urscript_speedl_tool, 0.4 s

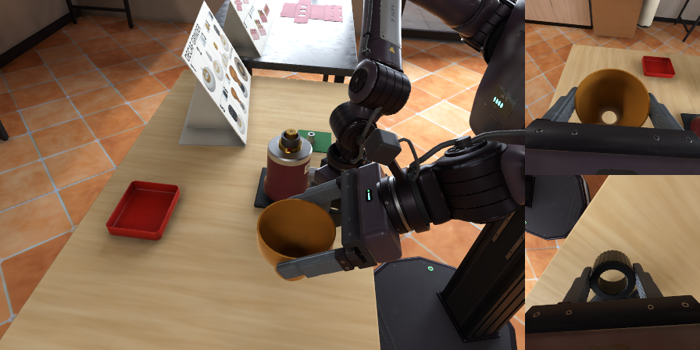R 162 562 527, 0 100 0, -80 1 -60, 59. L 46 358 294, -82 56 13, 15 0 99, 94. Base. Camera 641, 1 67 75, 100 -2 0

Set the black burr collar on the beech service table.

speedl(in_tool([0.020, 0.002, 0.122, 0.00, 0.00, 0.01]), a=5) # right
rq_move(142) # right
speedl(in_tool([0.000, 0.001, 0.000, 0.00, 0.00, 0.00]), a=5) # left
rq_move(50) # left
set_base([0.000, 0.000, 0.000])
